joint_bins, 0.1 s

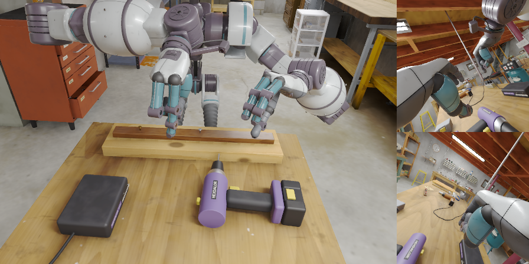R joints 140 28 -90 99 -140 85 -94, 899 -9 217, 45 -4 -89, 87 -21 45, 0, tips 30 55 100, 26 61 154, 9 54 93. L joints 79 48 -24 116 56 -38 17, 826 172 194, 62 -48 -62, -55 30 -78, 76, tips 21 -10 153, 30 -106 155, 6 -106 154. Torso joints 285. Camera 1368 59 525, -83 -2 -56, -4 100 3

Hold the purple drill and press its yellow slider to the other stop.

124 133 127 127 128 105 114 0 128 128 128 128 128 128 128 128 128 137 127 118 121 144 124 107 162 128 128 128 128 128 128 128 128 128 128
